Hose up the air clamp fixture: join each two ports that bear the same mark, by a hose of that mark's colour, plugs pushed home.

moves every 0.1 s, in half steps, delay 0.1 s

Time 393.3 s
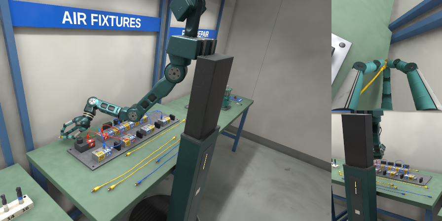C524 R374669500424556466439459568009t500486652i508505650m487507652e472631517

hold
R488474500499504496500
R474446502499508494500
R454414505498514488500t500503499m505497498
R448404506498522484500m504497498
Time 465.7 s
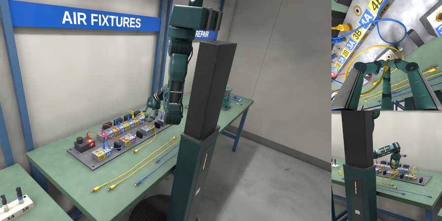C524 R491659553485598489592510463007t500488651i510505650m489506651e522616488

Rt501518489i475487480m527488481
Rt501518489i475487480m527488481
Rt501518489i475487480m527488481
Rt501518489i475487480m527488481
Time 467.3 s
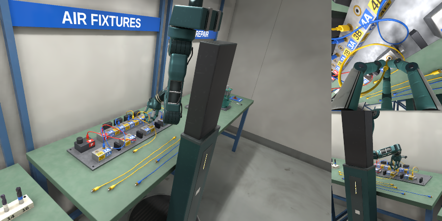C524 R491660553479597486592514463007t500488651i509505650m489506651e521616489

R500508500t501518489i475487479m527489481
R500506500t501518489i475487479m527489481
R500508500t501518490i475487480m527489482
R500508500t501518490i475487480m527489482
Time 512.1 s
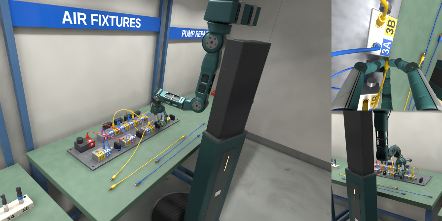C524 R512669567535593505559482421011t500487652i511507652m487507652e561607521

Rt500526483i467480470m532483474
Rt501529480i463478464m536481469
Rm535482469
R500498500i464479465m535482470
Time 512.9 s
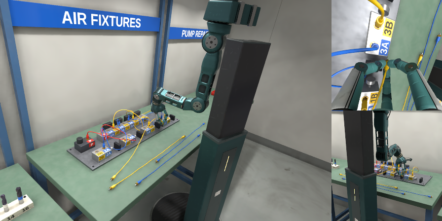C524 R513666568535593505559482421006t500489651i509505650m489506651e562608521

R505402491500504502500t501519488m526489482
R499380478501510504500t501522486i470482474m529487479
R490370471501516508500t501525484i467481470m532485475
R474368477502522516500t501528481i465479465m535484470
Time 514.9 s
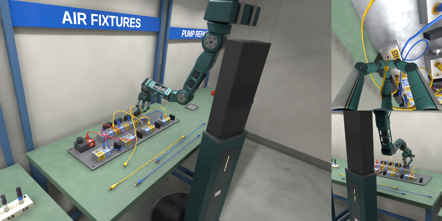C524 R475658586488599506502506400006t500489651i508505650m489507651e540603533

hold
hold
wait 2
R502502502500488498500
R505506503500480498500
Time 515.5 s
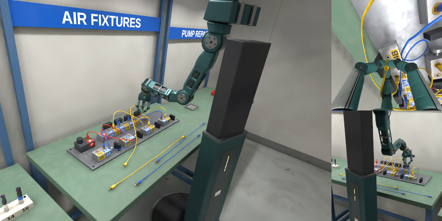C524 R476658586488599506503506400006t500489651i509505650m488507651e540603533

R503508504500484498500
R500508502
R500506500
R500504500
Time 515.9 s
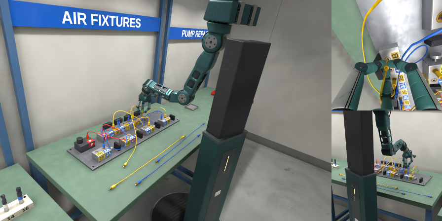C524 R476660587489599505512506401006t500489651i509505650m488507651e541603533

R500504500
R500506500
R500508500
R500508500
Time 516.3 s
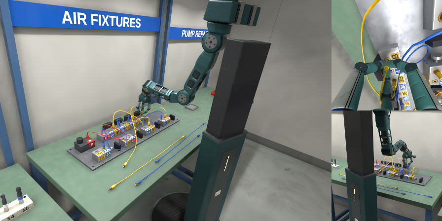C524 R476661587489599505512506401006t500489651i509505650m488507651e542603533

R500506500
Rt500523485i472484477m530483476
R502506500t500526482i469482473m533481472
Rt500529480i467481469m536480468
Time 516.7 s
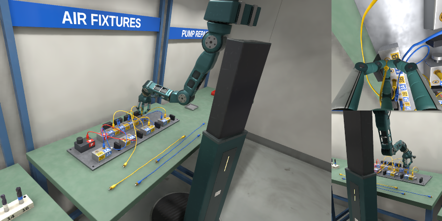C524 R476662587489599505512506401006t500489651i509505650m489507651e541603533

hold
hold
R500504500500504502500
R500504500498506502500
R500506500498506502500
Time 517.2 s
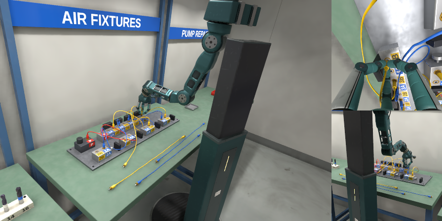C524 R476662587488599505511506401005t500490651i508505650m489507651e542603533

R500508500
hold
hold
R500512500
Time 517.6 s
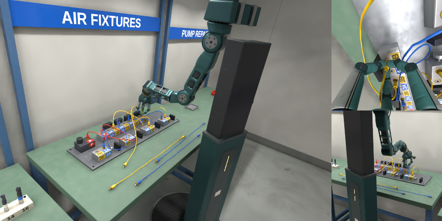C524 R476662587487599505509506401005t500490651i508505650m489507651e542603533

R500516500
R500520500
R500524500
R500528498
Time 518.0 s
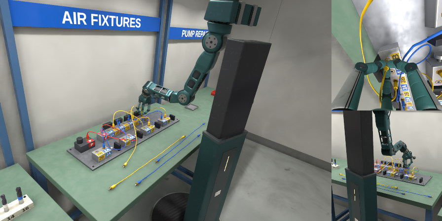C524 R476663587486599505509506401005t500490651i508505649m488507651e541603533

R500530498
R500526500
hold
hold
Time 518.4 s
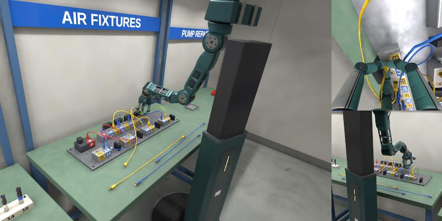C524 R476664587486599505509507401005t500490651i508505649m489507651e541603533

hold
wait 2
R500516498
R500508498
R498504498
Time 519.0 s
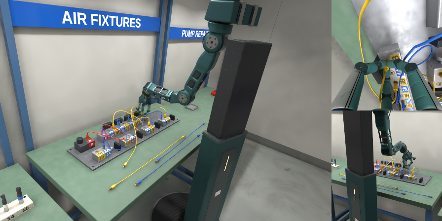C524 R476664587486599505509507401005t500490651i508505649m489507651e541603533

R500498498
hold
hold
Rt500526482i469482473m533481471
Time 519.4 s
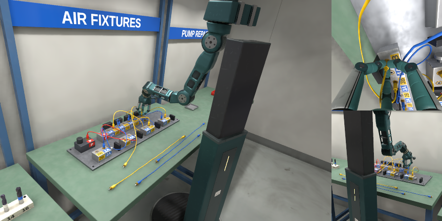C524 R476664587487599505509506401005t500490651i508505650m489507651e542604533

Rt500522486i474485480m528484478
Rt500524484i471483476m531482474
Ri472484476m531482475
Rt500521487i475486481m527484479
Rt500515491i482489487m521488486
R502498498t500502498i496498497m507496496
Rt500493501i506504502m497502501
R504496497t500494501i507504502
R504480497t500490502i511506503m493504501
R504458499t500494501i507504502m493504501
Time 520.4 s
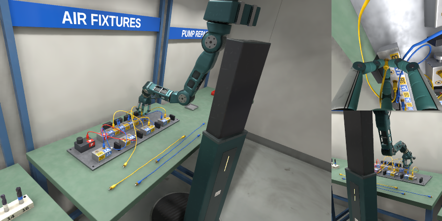C524 R476663586487599504509506401014t500484652i512507651m486508652e542604532

R510434497m496503500
R517414491i501500500
R520392485
R515376480m501500500
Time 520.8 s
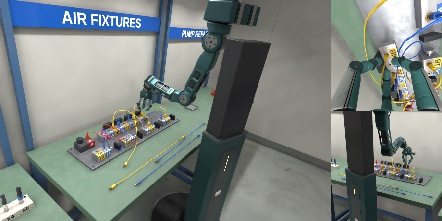C524 R478651585487599505509506401027t500478653i519511653m481511652e543604532

R498374472496500501500
R476386463488504502500
R438430448476510503500
R406474437465514507500
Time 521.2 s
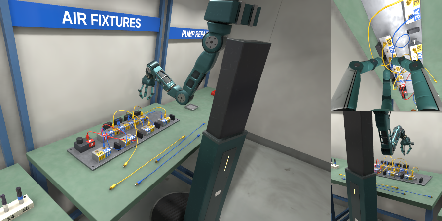C524 R478626579486599502508503400027t500478653i519511653m481511652e538602533

R393504433461516508500
R398516436463516509500
R415520446469514509500
R433518455475512506500
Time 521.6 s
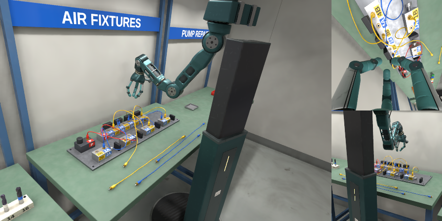C524 R458624565480596479497478402026t500478653i519511653m481511652e523595537

R451512467482508505500
R465508479488506504500
R480506491492504503500
hold
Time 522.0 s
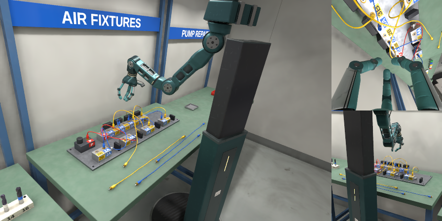C524 R447627557475591467492465407026t500478653i519511653m481511652e517591537

hold
R502500500
hold
hold
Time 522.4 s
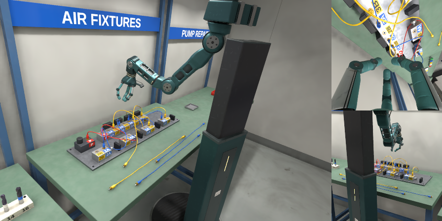C524 R446627557474590466491463408026t500478653i519511653m481511652e517591538

R500504500
R500518500e500518500
R502534500e500536500
R502544500e500546500
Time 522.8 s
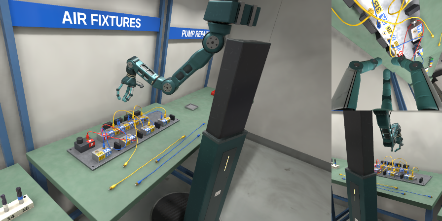C524 R446628557474591466491463407026t500478653i519511653m481511652e517592538

R500540500e500542500
R498528500e498530500
R500512500
hold
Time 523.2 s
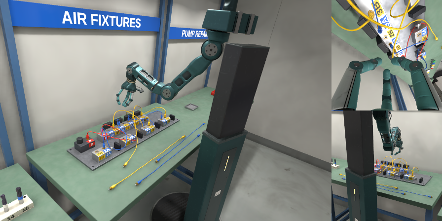C524 R446637557474591466491463408026t500478653i519511653m482511652e517601538

hold
hold
hold
R504492485492502503500
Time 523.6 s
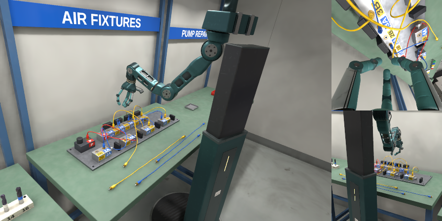C524 R446637557474591466491463407026t500478653i519511653m481511652e517601538

R511484462485506508500
R522488432472514514500
R534500402458520518500
R543512382450522515500
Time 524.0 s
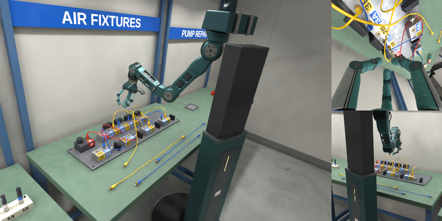C524 R448635549468585458489453412026t500478653i519511653m481511652e521604536

R550518373447524510500
R554524371446526502500
R556530372446526492500
R556534374446526480500
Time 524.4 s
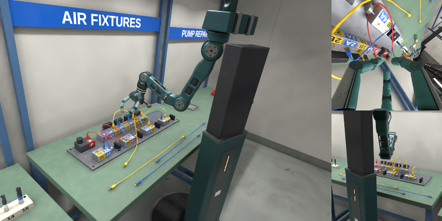C524 R458637523453563439480424438026t500478653i519511653m482511652e539613528

R556536374447526471500
R555542377450524461500
R551548379450522451500
R536562390457518440500
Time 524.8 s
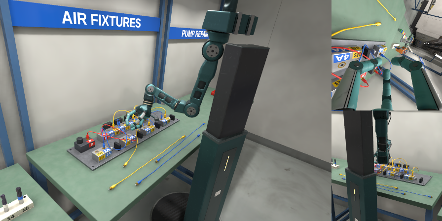C524 R470644497451548428455415474026t500478653i519511653m482511652e553617522

R516572405466512434500
R490576435481502436500
R472574464494496442500
R469566480500494458500
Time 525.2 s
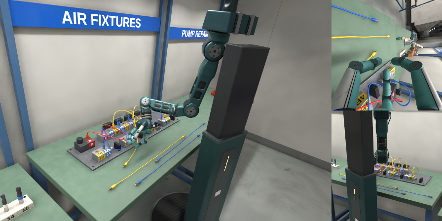C524 R475658478465549420421439497026t500478653i519511653m482511652e547616520

R480556485502496471500
R492544487
R497532490501498496500
R499520494
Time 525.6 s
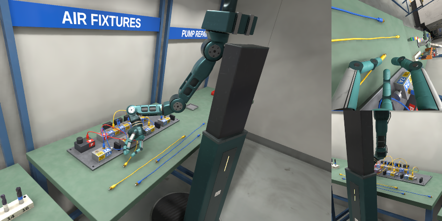C524 R470670474479556420409458495026t500478653i519511653m482511652e529610519

R500510498
hold
hold
hold
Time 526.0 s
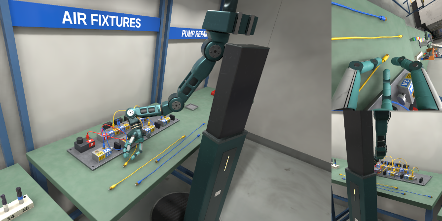C524 R470673473480556420409459494026t500478653i519511653m482511652e527609519

hold
R495508481500506500500
R491518463500508500500
R488522461500506500500
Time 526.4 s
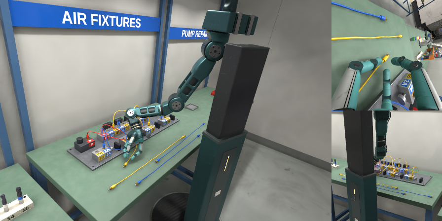C524 R470674472479556420409459495026t500478653i519511653m482511652e527609518

R490522471
R494516485
R499508494t500503500i497498500m502499500
R500506500t500504500i495497500m504498500
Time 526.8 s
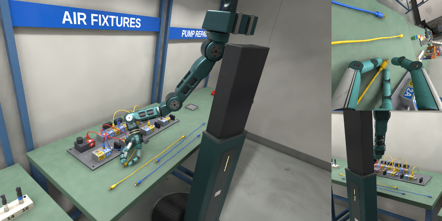C524 R468678465477556420409459498025t500479652i519511653m482510652e523607516

hold
R500506500t500504500i495497499m504498500
Rt500499500i498499499m500500501
R500504502t500502499i495497497m504498498
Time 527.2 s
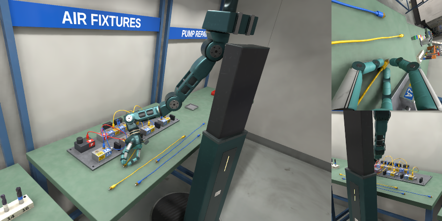C524 R468679465477556420409459498015t500484652i514508653m486508652e523607516

Rt500505498i492495496m507496496
Rt500507497i490494495m509495495
R500502502i493496496
R500498502m509495496
